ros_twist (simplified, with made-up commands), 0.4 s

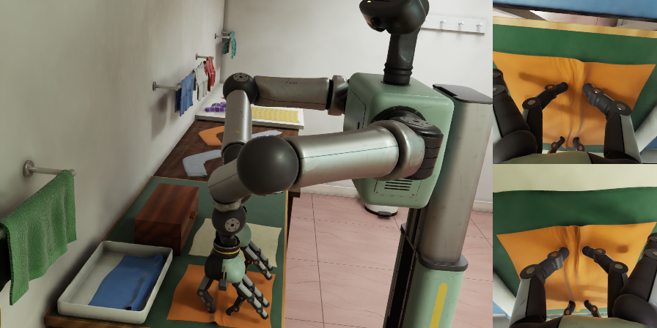R 408 26 18, 0 1 -100, -100 8 0, 20, tips 0 -18 145, 23 103 129, 0 19 146, -23 102 129. L 422 193 18, 1 0 -100, 100 -7 1, 22, tips 0 21 145, 23 -102 129, 0 -19 146, -23 -102 129. Base. Camera 403 1212 733, -1 -94 -33, -100 -2 8

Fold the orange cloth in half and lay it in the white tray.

right_twist: {linear: {x: -0.001, y: -0.001, z: 0.003}, angular: {x: 0.00, y: 0.00, z: 0.00}}
right_gripper: {position: 0.007}
right_thumb: {thumb_x: 0.000, thumb_y: 0.012, thumb_z: 0.001}
right_index: {index_x: 0.000, index_y: 0.000, index_z: 0.000}
right_middle: {middle_x: 0.000, middle_y: -0.010, middle_z: 0.000}
right_ring: {ring_x: 0.000, ring_y: 0.000, ring_z: 0.000}
left_twist: {linear: {x: 0.000, y: -0.001, z: 0.003}, angular: {x: 0.00, y: 0.00, z: 0.00}}
left_gripper: {position: 0.014}
left_thumb: {thumb_x: 0.000, thumb_y: 0.007, thumb_z: 0.000}
left_index: {index_x: 0.000, index_y: 0.000, index_z: 0.000}
left_middle: {middle_x: 0.000, middle_y: 0.012, middle_z: 0.000}
left_ring: {ring_x: 0.000, ring_y: 0.000, ring_z: 0.000}
cmd_vel: {linear: {x: 0.000, y: 0.000}, angular: {z: 0.000}}
